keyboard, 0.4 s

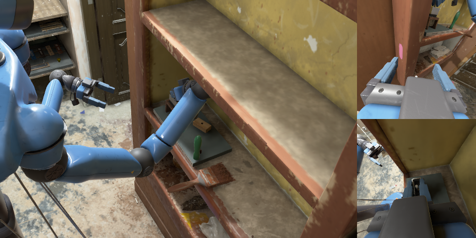R 29 931 1142, -37 65 67, 88 0 48, 18. L -263 1072 1271, 94 24 -23, -24 0 -97, 94. Base. Camera 2235, 3 68 73, 100 -4 0

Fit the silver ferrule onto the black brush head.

R> a1 f22 k2
